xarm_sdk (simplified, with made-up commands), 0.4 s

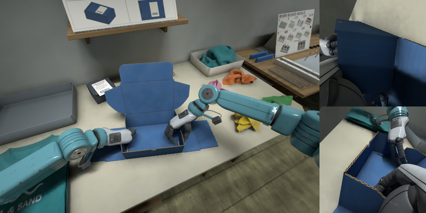R 444 -77 821, -29 0 -96, -3 100 1, 28, tips 15 25 124, 20 66 125, 5 69 125. L 476 140 824, 70 1 -71, -3 100 -2, 0, tips 12 -42 122, 26 -52 125, 5 -53 125. Base. Head 0 47. Camera 159 0 1328, 68 0 -73, 0 -100 0
right.set_servo_cartesian([444.1, -76.7, 821.2, 179.5, -17.1, -178.0])
right.set_gripper_position(244)
right.move_thumb(14.5, 25.4, 124.3)
right.move_index(20.5, 66.4, 125.2)
right.move_middle(4.6, 69.5, 125.1)
left.set_servo_cartesian([475.6, 139.6, 823.7, -178.5, 44.5, -177.1])
left.set_gripper_position(0)
left.move_thumb(12.2, -41.7, 122.2)
left.move_index(26.5, -51.8, 124.6)
left.move_middle(5.4, -52.8, 124.6)
base.move(0.0, 0.0, 0.0)
head.move(-0.1, 47.1)

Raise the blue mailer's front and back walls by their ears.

right.set_servo_cartesian([446.2, -76.4, 819.9, 179.5, -17.2, -178.0])
right.set_gripper_position(229)
right.move_thumb(15.3, 26.7, 124.1)
right.move_index(21.5, 67.4, 125.2)
right.move_middle(4.4, 67.2, 125.0)
left.set_servo_cartesian([478.1, 142.0, 811.1, -179.5, 43.3, -177.8])
left.move_thumb(19.1, -66.8, 110.1)
left.move_index(19.2, -35.8, 116.7)
left.move_middle(5.2, -43.3, 120.1)
base.move(0.0, 0.1, 0.0)
